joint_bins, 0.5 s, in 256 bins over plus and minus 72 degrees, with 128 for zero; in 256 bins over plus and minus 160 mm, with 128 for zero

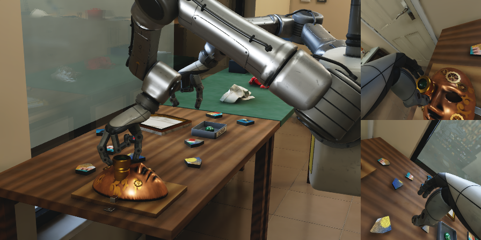R joints 72 89 -63 117 -108 67 -123, 564 -326 988, 0 0 -100, 100 -9 0, 57, tips 13 14 134, 26 87 135, 7 88 135, -11 43 71. L joints 122 24 -124 91 -86 65 -55, 614 33 920, 0 0 -100, -75 -67 0, 55, tips 13 -15 134, 26 -86 135, 7 -85 135, -11 -45 62. Torso joints 647. Base. Camera 46 1139 1389, 33 -90 -28, -94 -35 2

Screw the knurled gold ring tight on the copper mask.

128 128 128 128 128 128 128 142 128 128 128 128 128 128 128 128 128 128 128 128 114 115 124 83 179 173 177 138 128 126 128 128 131 128 128 129 128 128 129 132 128 128 128 128
